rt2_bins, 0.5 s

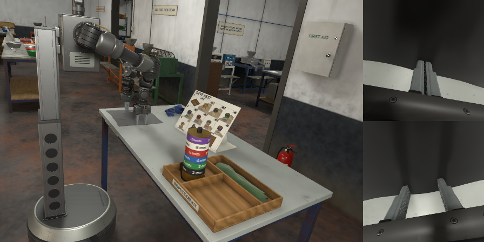R 444 12 14, 0 0 -100, 100 6 0, 50. L 426 317 14, 0 0 -100, -100 -6 0, 2. Base. Camera -119 -1567 654, 46 82 -34, 89 -45 12

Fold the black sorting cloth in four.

0 128 128 128 128 128 128 157 128 128 128 128 128 128 242 128 128 128
